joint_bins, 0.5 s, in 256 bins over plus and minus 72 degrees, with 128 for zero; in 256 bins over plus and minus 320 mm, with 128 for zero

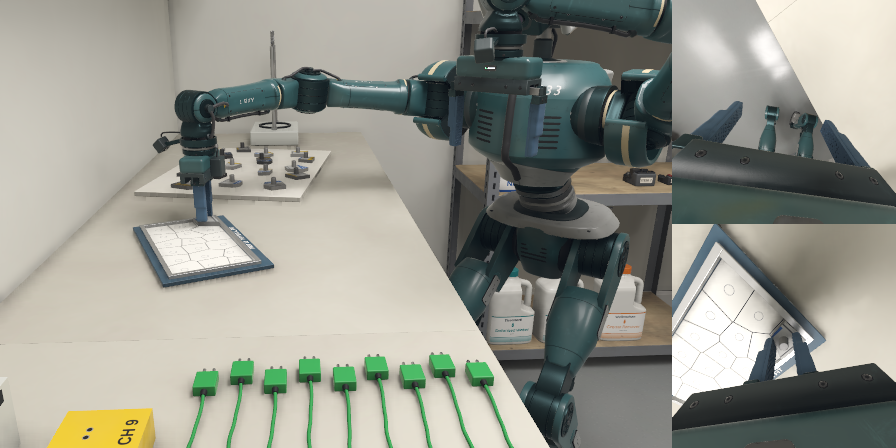R joints 97 41 -103 44 -80 89 57, 595 -421 32, -1 0 -100, -81 -58 1, 24. L joints 126 27 -105 81 -59 98 -128, 480 129 226, 0 0 -100, 0 -100 0, 110. Torso joints 245. Base. Camera 1292 534 391, -72 -62 -31, -66 75 0

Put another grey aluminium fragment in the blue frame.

131 128 128 127 128 131 128 56 128 128 128 128 128 128 128 255 128 128 128 128
